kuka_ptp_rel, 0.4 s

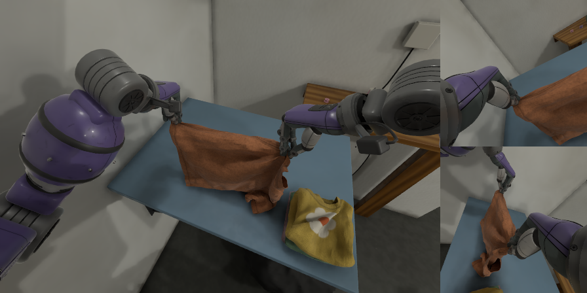R joints 95 59 -73 125 74 -56 21, 444 -94 227, 1 11 -99, 68 73 9, 0, tips 14 37 124, 21 48 125, 6 49 125, -13 47 122. L joints 56 34 -24 127 25 -97 37, 512 174 228, 17 -1 -98, -98 2 -17, 0, tips 14 -44 124, 21 -49 125, 4 -52 126, -13 -47 122. Torso joints 460. Base. Head 8 48. Camera 151 11 545, 66 9 -74, 14 -99 0

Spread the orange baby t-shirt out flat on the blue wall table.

R: PTP_REL {A1 -0.15, A2 -0.12, A3 -0.10, A4 -0.33, A5 0.11, A6 0.24, A7 -0.54}
L: PTP_REL {A1 -0.17, A2 0.06, A3 0.01, A4 -0.26, A5 0.08, A6 0.50, A7 -0.26}
